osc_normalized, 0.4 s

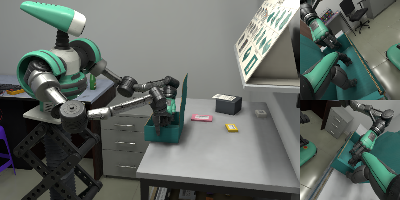R 523 -93 52, 1 0 -100, -5 100 0, 14, tips 16 39 123, 24 68 125, 6 68 124, -10 43 57, -22 42 51. L 512 53 20, -3 -1 -100, -3 100 -1, 51, tips 15 -14 124, 24 -80 125, 6 -80 125, -10 -40 66, -21 -39 60. Base. Camera 823 -1422 636, -24 92 -30, 97 25 -1

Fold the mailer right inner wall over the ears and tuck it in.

[-0.003, -0.002, 0.017, 0.000, 0.000, 0.000, 0.99, 0.000, 0.000, 0.000, 0.000, 0.000, 0.000, 0.000, 0.000, 0.000, 0.000, 0.000, 0.000, 0.000, 0.000, 0.000, 0.000, 0.000, 0.000, 0.000, 0.000, 0.000, -0.16, 0.000, 0.000, 0.000, 0.000, 0.000, 0.000, -0.003, -0.006, 0.000, 0.000, 0.000, 0.000, 0.000, 0.000, 0.000, 0.000, 0.000, 0.000]
